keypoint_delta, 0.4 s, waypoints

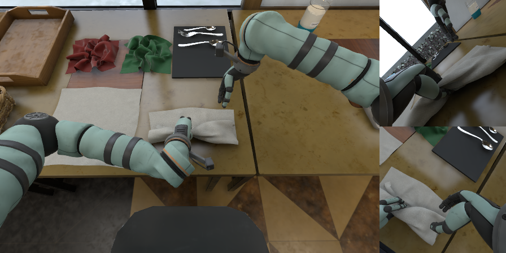R 97 445 312, -23 72 -66, 0 68 74, 37, tips 13 14 104, 18 64 105, 4 64 105. L -5 520 252, 10 95 29, 1 29 -96, 0, tips 12 -31 105, 18 -42 106, 4 -42 106. Base. Head 0 52. Camera 542, 0 89 46, 100 0 0

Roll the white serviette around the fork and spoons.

R511480458492533518492535585t500486500i500514500m500514500 L501501499t501493498i499505498m500502499 B500500500
